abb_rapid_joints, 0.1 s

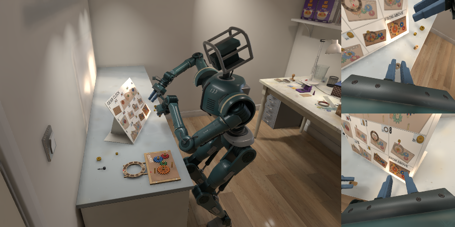R joints 43 106 -56 132 -103 29 19, 409 -358 118, 66 24 -71, 34 -94 0, 32. L joints 51 -1 -64 105 -138 80 14, 378 -189 91, 23 -62 -75, -94 -34 0, 14. Torso joints 318. Base. Camera 619 1128 836, -20 -85 -49, -97 22 2
T_ROB_R: MoveAbsJ [42.9,105.9,-56.2,131.8,-102.8,29.4,18.8], vmax, fine, tool0;
T_ROB_R: g_MoveTo 32.0;
T_ROB_L: MoveAbsJ [51.1,-1.2,-63.7,104.6,-137.6,79.8,14.2], vmax, fine, tool0;
T_ROB_L: g_MoveTo 13.6;
Set_torso [318.3];
Set_base [0.0,0.0,0.0];

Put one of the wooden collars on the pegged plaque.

T_ROB_R: MoveAbsJ [42.9,106.0,-56.3,131.8,-102.9,29.4,18.9], vmax, fine, tool0;
T_ROB_L: MoveAbsJ [50.0,4.7,-59.7,110.5,-138.5,83.3,17.4], vmax, fine, tool0;
T_ROB_L: g_MoveTo 0.0;
